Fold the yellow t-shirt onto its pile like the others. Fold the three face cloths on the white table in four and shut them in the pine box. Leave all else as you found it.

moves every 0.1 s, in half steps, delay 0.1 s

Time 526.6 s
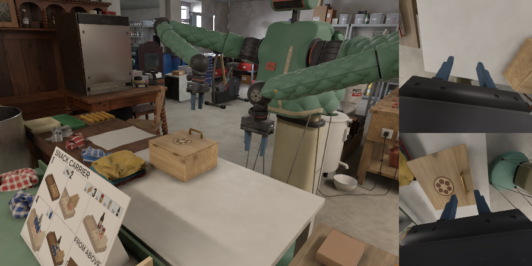C520 R499587568495600495569507572040e450492678 L553602474500600500427500568054e658501422

hold
hold
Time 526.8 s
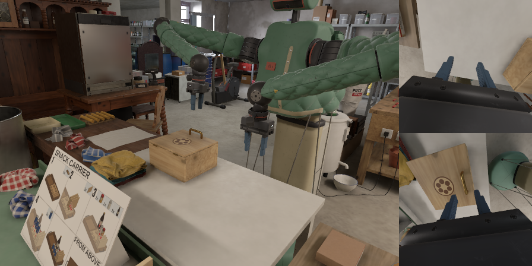C520 R499587568495600495569507572040e450492678 L553602474500600500427500568054e658501422

done
